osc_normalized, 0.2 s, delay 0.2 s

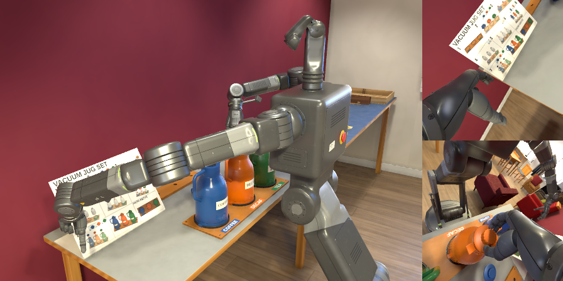R 364 -166 288, 0 0 -100, -53 85 0, 41, tips 15 18 124, 24 74 125, 7 74 125, -10 40 66, -22 39 60. L 485 571 164, 0 0 -100, -86 51 0, 92, tips 15 6 125, 23 -101 125, 6 -100 125, -10 -41 66, -21 -39 59. Base. Camera -410 1107 811, 56 -76 -33, -81 -58 -2

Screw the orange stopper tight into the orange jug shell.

[0.000, 0.000, 0.000, 0.000, 0.000, 0.000, 0.37, 0.000, 0.016, 0.000, 0.000, 0.013, 0.000, 0.000, 0.001, 0.001, 0.000, 0.000, 0.000, 0.000, 0.000, 0.000, 0.000, 0.000, 0.000, 0.000, 0.000, 0.000, -0.92, 0.000, 0.000, 0.000, 0.000, 0.000, 0.000, 0.000, 0.000, 0.000, 0.000, 0.000, 0.000, 0.000, 0.000, 0.000, 0.000, 0.000, 0.000]
